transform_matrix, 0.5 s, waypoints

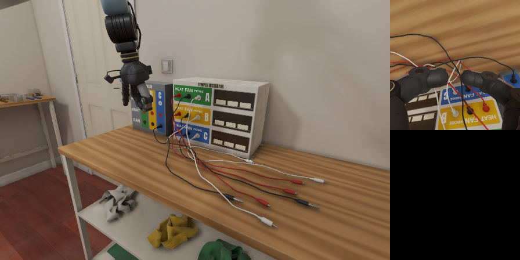R 552 217 1047, 19 -7 -98, 37 93 0, 16, tips 0 -21 158, 30 122 159, 0 18 160, -30 124 158. Camera 39 -326 1222, 81 49 -33, 53 -85 3
matrix: -0.909 0.373 0.188 0.552 0.366 0.928 -0.072 0.217 -0.201 0.004 -0.980 1.047; gripper: 0.016; thumb: 0.000 -0.021 0.158; index: 0.030 0.122 0.159; middle: 0.000 0.018 0.160; ring: -0.030 0.124 0.158

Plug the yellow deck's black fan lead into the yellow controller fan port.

matrix: -0.651 0.753 0.092 0.553 0.744 0.658 -0.115 0.010 -0.147 -0.006 -0.989 1.047; thumb: 0.000 -0.022 0.158; index: 0.030 0.126 0.156
